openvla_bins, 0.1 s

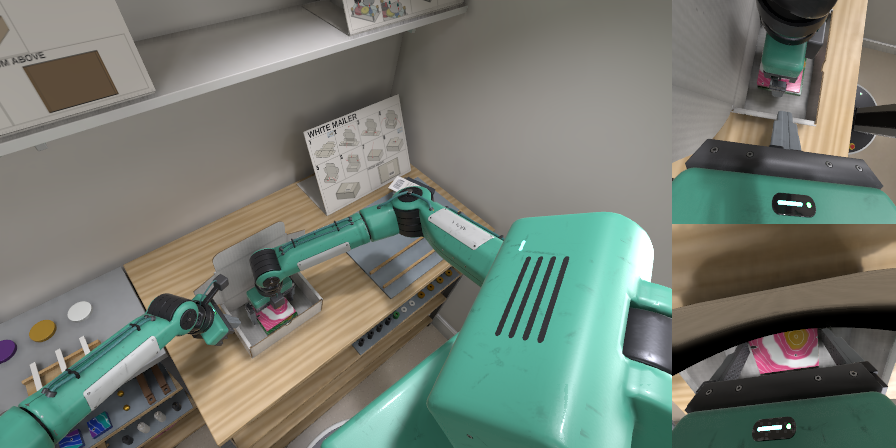R -175 233 1022, -7 63 78, 77 -46 44, 108. L -250 242 899, 32 32 89, 64 62 -45, 0. Base. Camera 1799, 8 -63 -77

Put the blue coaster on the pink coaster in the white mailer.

129 115 113 128 128 128 249 128 128 128 128 128 128 0 128 128 128
